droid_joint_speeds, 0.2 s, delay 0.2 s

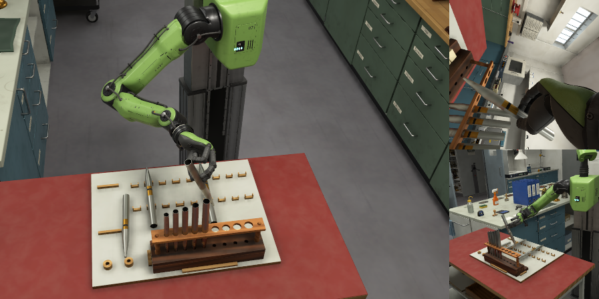R joints -4 52 124 -26 -17, 560 -332 1165, 86 -46 -21, 51 80 31, 14, tips 15 31 124, 24 60 125, 6 60 125, -9 37 63. Torso joints 795. Base. Camera 1439 -703 2167, -65 33 -68, 40 92 6

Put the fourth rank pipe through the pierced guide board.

[0.53, -0.76, -0.08, -0.52, -1.11, 1.00, 0.000, 0.000, 0.000, 0.000, 0.000, 0.000, 0.000, 0.000, 0.000, 0.000, 0.000, 0.000, 0.000, 0.000, 0.000, 0.00]
